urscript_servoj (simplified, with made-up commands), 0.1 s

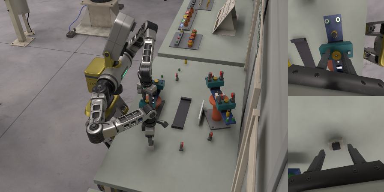R joints 90 75 -85 120 -88 94 31, 363 -314 914, 0 0 -100, 25 -97 0, 66. L joints 143 -9 -113 98 -35 63 151, 285 -105 1003, 0 0 -100, -94 35 -1, 34. Torso joints 347. Base. Camera 743 -1414 2206, -26 72 -64, 95 30 -5
right: servoj([1.5645, 1.3010, -1.4861, 2.0932, -1.5313, 1.6447, 0.5449])
right: rq_move(103)
left: servoj([2.4932, -0.1648, -1.9686, 1.7019, -0.6080, 1.0946, 2.6334])
left: rq_move(176)
set_torso([0.347])
set_base([0.000, 0.000, 0.0000])

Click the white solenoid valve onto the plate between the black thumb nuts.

right: servoj([1.5646, 1.2995, -1.4863, 2.0920, -1.5315, 1.6450, 0.5453])
left: servoj([2.4513, -0.1449, -1.9349, 1.7062, -0.6651, 1.1201, 2.4740])
left: rq_move(254)
set_base([0.000, 0.000, -0.0001])
